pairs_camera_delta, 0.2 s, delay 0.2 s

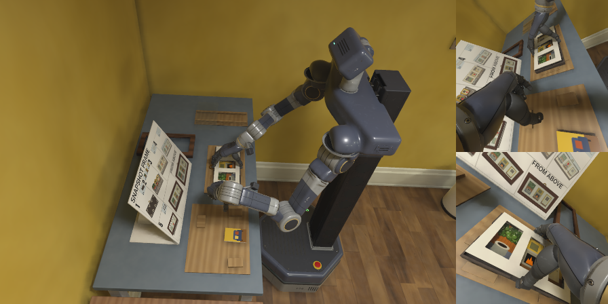R -4 67 1504, -6 76 65, -100 -5 -3, 96, tips 16 -17 120, 21 111 122, 4 109 124, -13 109 121, -28 103 103. L -24 195 1274, -5 69 72, 34 69 -64, 39, tips 15 -10 125, 15 -84 126, 6 -44 74, -10 -41 66, -22 -39 59. Base. Camera 1951, 4 -70 -72

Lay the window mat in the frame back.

R: position x=+0 y=+2 z=+2 rotation rx=+0.0 ry=-0.1 rz=+0.1 thumb thumb_x=-1 thumb_y=+2 thumb_z=+0 index index_x=+0 index_y=-3 index_z=+1 middle middle_x=+0 middle_y=-1 middle_z=+0 ring ring_x=+0 ring_y=-2 ring_z=+0 little little_x=+0 little_y=+0 little_z=+0 | L: position x=+0 y=+0 z=+0 thumb thumb_x=+0 thumb_y=-1 thumb_z=+0 index index_x=+0 index_y=+0 index_z=+0 middle middle_x=+0 middle_y=+0 middle_z=+0 ring ring_x=+0 ring_y=+0 ring_z=+0 little little_x=+1 little_y=+0 little_z=+0 | base forward=+0 left=+0 turn_left=+0.0
